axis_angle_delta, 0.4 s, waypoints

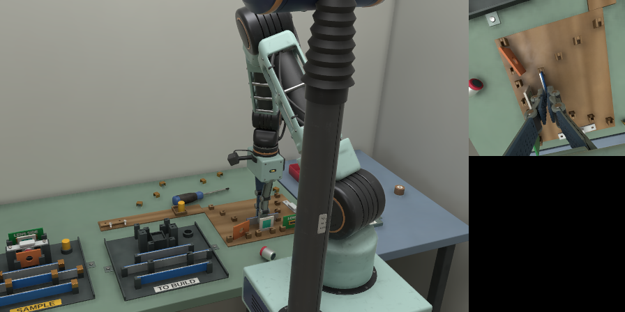R 452 -46 33, 0 0 -100, 100 0 0, 3. Base. Camera -694 529 803, 83 -36 -43, -38 -92 3

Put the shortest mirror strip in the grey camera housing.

position: -0.3 0.7 4.0; rotation: 0.02 -0.02 1.00 4.2; gripper: 0.0
base: 0.0 0.0 0.0
